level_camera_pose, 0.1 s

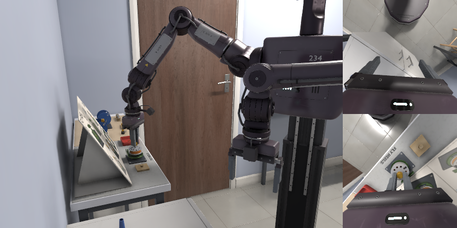R -166 407 1038, 0 100 -1, -36 -1 -93, 16. L 216 371 635, 0 100 0, 81 0 -59, 110. Base. Camera 486, -1 27 96, 100 2 0
R458602509500600499464499407016 L554593409500600500581500441110 B500500500

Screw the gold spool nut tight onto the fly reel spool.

R458602509500600500464500407000
